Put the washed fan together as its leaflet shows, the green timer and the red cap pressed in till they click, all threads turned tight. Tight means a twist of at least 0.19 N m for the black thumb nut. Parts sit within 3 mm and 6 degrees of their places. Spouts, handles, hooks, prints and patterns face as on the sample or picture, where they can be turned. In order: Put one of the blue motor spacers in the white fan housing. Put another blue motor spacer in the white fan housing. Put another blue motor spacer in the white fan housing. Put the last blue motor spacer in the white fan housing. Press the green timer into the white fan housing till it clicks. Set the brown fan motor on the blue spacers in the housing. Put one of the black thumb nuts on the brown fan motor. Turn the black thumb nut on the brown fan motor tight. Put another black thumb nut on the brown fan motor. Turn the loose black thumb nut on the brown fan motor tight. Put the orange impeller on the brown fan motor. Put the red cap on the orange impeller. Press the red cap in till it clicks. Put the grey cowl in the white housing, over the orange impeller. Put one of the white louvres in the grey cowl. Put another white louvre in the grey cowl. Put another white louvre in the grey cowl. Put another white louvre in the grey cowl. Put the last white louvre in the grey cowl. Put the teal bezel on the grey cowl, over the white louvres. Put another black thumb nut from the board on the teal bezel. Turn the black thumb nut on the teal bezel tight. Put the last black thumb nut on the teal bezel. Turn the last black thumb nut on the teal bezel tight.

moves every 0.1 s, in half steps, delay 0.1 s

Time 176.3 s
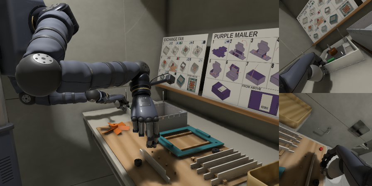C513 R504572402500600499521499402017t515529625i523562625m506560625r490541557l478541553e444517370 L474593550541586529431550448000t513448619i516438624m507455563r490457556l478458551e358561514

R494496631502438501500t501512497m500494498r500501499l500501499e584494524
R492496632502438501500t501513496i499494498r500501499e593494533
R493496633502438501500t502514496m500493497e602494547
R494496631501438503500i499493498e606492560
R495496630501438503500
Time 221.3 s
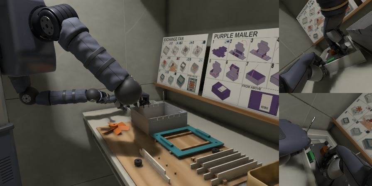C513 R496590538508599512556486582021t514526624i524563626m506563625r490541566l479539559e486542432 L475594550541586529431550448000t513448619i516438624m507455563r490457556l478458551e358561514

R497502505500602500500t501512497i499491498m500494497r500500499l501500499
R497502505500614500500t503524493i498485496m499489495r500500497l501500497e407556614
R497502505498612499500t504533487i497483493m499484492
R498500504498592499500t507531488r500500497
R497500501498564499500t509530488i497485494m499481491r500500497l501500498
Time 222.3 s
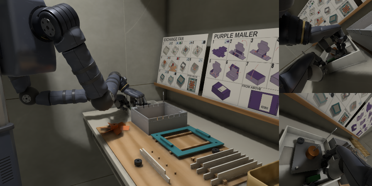C513 R495590539514599497596486476013t508532623i525557625m509563626r490541560l479540554e458556466 L475594550541586529431550448000t513448619i516438624m507455563r490457556l478458551e358561514

R498500499499492502500t504508498i498496499m498494498r500500501
R498498499499484502500t499499500i500501500m499501500l500500501
R499498497500482500500t499498500i500502500m500502500e518498478
R499500497498482499500t500496500i500503499m500502499
R501500498500480500500t500496500i500503499m500503499
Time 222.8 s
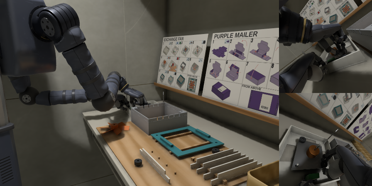C513 R495590538514599498598486485017t507530623i526560625m508566627r490541560l478540554e460556463 L475594550541586528431550448000t513448619i516438624m507455563r490457556l478458551e358561514

R503500499500474500500t504496501i499506500m499503499r500500502l501500502
R503500499500440500500t505498501i499506500r500498503l501500504
R503502499499402502500t506499501i497505500m499500499r500498503e573478391
R502502496499384502500i498502500m499499500r500499503l500500503
R502500496500386500500t503504501i499497501m499495500r500501503l500500502e598432395
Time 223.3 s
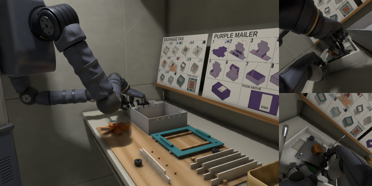C513 R495590538513599504594486531027t512526624i525568625m507569625r490539563l479539557e470554448 L475594550542586528431550448000t513448619i516438624m507455563r490457556l478458551e358561514

R501500498502408501500
R502500501502438501500t501504500i500496500m500495500
R501500503502488501500t501505500i500494500m500495500
R499502502502536501500t500501500i500494500m500500499
R498502504500576500500t501506498i499497499m500497498e433560554
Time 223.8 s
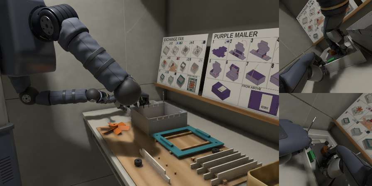C513 R495590538508599511555486582020t515529625i524564626m507564626r490540566l479539559e486542432 L475594550541586529431550448000t513448619i516438624m507455563r490457556l478458551e358561514

R499504506499604502500t503519494i498492497m499491496r500500498l500500498
R502502505500616500500t504530488i497487494m499485494r500500497
R499500506498614499500t507534486i498485494m499485494l501500497e415532625
R500500504498592499500t510533486i498485494m499484493r500500497
R501500503498566499500t515532486i497486495m499483492r500500497l501501498
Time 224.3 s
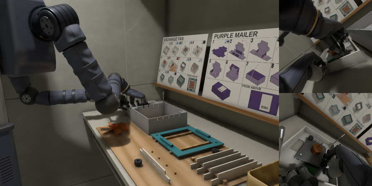C513 R495590538513599502599487507014t507532623i524561625m506563625r490540563l479539557e464556455 L475594550541586529431550448000t513448619i516438624m507455563r490457556l478458551e358561514

R502498501498536499500t517530487m499482492l500500498
Rt518530487r500500497l500500498
hold
Rt519530487m500481491r500501497l500501498
Rt514524491i497490496m500485493
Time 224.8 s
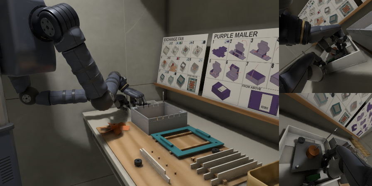C513 R495590539513599497596486477013t507534623i525560625m506564626r490540559l479540554e458556466 L475594550541586529431550448000t513448619i516438624m507455563r490457556l478458551e358561514

R503500499500494500500t504508498i499496499m500495498r500500501l501500500
R501498498500486500500t498500500i500501500m499500500l500499501
R501498498500482500500t499498500i500502500m499502500
R503500499500482500500t499497500i500503500m499503500
R501500498500482500500t500497499i500504499m500504499
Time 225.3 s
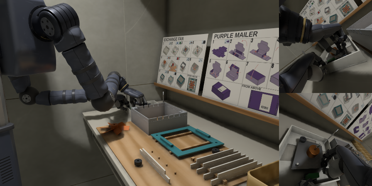C513 R495590538513599498598486485017t507531624i526562625m506565626r491540560l479540554e459556463 L475594550541586529431550448000t513448619i516438624m507455563r490457556l478458551e358561514

R501502498500474500500t504495500i499505500r500500502l500500502
R503502499500440500500t506496500i499506500m501501499e547492429
R504500500500404500500t506497501i498503501
R504502497500386500500t504499501i499501501r500500502l500500502e593454381
R502502496500386500500t503503501i499497500m500496500r499500505l501499504
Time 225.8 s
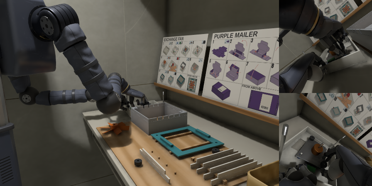C513 R495590538513599504594486531028t512526623i524569625m506569625r491540561l478540556e469554447 L475594550542586528431550448000t513448619i516438624m507455563r490457556l478458551e358561514

R501500498502408501500t502504500i500495500
R500500500501440503500t501505500i500494500m500496500
R499500502501488503500t501504500m500496500r500500501
R501502503502536501500t500504500i500495500m500501500
R499502506500576500500t501506498i499496499m500498499r500500499e433560554
